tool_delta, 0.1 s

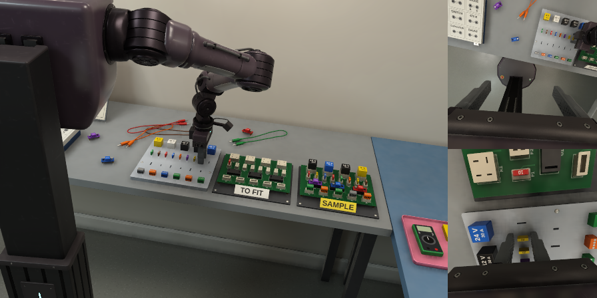R -29 809 1251, 0 100 0, -18 0 -98, 29. L -308 410 1142, 0 100 0, 100 0 -5, 110. Base. Camera 824, 3 52 85, 100 -6 0

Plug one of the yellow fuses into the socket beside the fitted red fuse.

R500500500500500500471 L500500500 B500500500
